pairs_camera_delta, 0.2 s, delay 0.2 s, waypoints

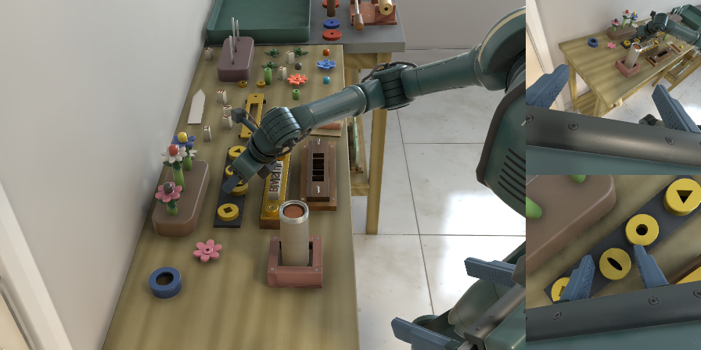R -56 8 1283, -43 47 77, 53 -56 64, 53. L 188 129 629, -55 -10 83, 77 -45 46, 110. Base. Camera 839, -6 -78 -62

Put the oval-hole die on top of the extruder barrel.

R: position x=+0 y=+5 z=+4 rotation rx=-0.1 ry=-0.1 rz=+0.0 | L: position x=+0 y=+0 z=+0 | base forward=+0 left=+0 turn_left=+0.0
